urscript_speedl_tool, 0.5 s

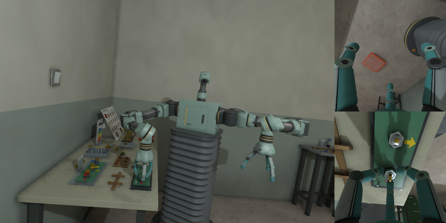R -78 453 919, 0 100 1, 95 0 -31, 33, tips 0 -25 146, 22 12 146, -21 12 146. L 503 338 881, 0 100 0, -93 0 37, 142, tips 0 82 147, 71 -41 147, -71 -41 147. Base. Camera 488, 1 11 99, 99 -11 0

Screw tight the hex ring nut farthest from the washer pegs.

speedl(in_tool([-0.001, 0.000, 0.000, 0.02, 0.01, -2.21]), a=5) # right
rq_move(196) # right
set_thumb([0.000, 0.000, 0.000]) # right
set_index([0.000, 0.000, 0.000]) # right
set_middle([0.000, 0.000, 0.000]) # right
speedl(in_tool([0.000, 0.000, 0.000, 0.00, 0.00, 0.00]), a=5) # left
rq_move(0) # left
set_thumb([0.000, 0.000, 0.000]) # left
set_index([0.000, 0.000, 0.000]) # left
set_middle([0.000, 0.000, 0.000]) # left
set_base([0.000, 0.000, 0.000])
